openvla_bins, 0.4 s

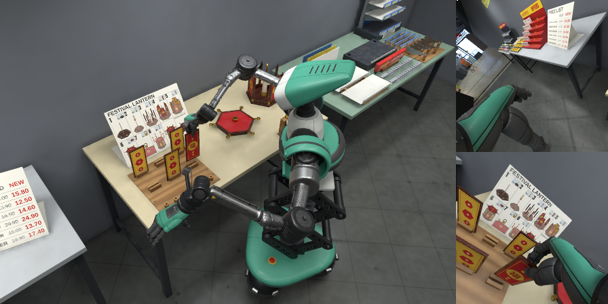R -173 -88 1690, -5 69 72, -63 -58 51, 1, tips 15 39 125, 24 56 125, 7 55 126, -10 42 57, -21 41 52. L -190 257 1156, -4 72 70, 94 -21 27, 96, tips 15 12 123, 21 -106 124, 4 -106 125, -13 -107 122, -28 -104 102. Base. Camera 1323, 3 -72 -69

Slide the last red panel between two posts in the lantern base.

154 75 172 127 144 141 0 128 128 128 128 128 128 128 128 128 128 128 128 128 129 127 128 128 128 128 128 128 255 128 128 128 128 128 128 128 128 128 128 128 128 128 128 128 128 128 128
